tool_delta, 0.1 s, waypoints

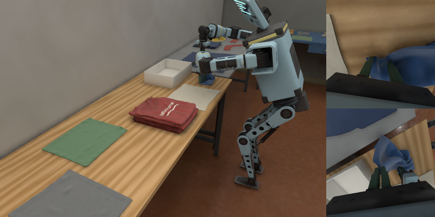R 328 632 2111, 0 100 -1, 75 -1 -67, 6. L 319 795 1956, 2 100 3, 71 -4 70, 41. Base. Camera 813, 0 47 88, 100 0 0

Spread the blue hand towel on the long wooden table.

R500500500500500499499 L500505503500499501493 B500500500
